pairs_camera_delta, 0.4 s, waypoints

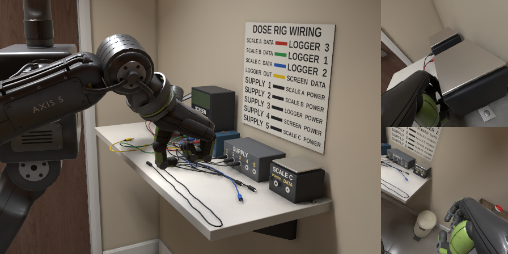R -12 66 705, -6 88 46, 89 -17 43, 10, tips 18 29 106, 17 65 108, 6 43 74, -10 40 66, -21 39 60. L -72 18 1833, 14 90 41, 48 31 -82, 0, tips 15 -37 106, 19 -57 109, 7 -45 63, -10 -43 56, -22 -42 51. Base. Camera 504, 1 -97 -25

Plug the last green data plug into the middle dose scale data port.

R: position x=+0 y=+0 z=+0 rotation rx=+0.1 ry=+0.0 rz=+0.0 grip=+1 thumb thumb_x=+0 thumb_y=+0 thumb_z=+0 index index_x=+0 index_y=+0 index_z=-1 middle middle_x=+0 middle_y=+0 middle_z=+0 ring ring_x=+0 ring_y=+0 ring_z=+0 little little_x=+0 little_y=+0 little_z=+0 | L: position x=-1 y=+0 z=-2 rotation rx=-0.2 ry=+0.1 rz=+0.2 grip=+10 thumb thumb_x=+1 thumb_y=+10 thumb_z=+1 index index_x=-1 index_y=-9 index_z=-1 middle middle_x=+0 middle_y=+1 middle_z=+5 ring ring_x=+0 ring_y=+2 ring_z=+3 little little_x=+0 little_y=+1 little_z=+4 | base forward=+0 left=+0 turn_left=+0.0
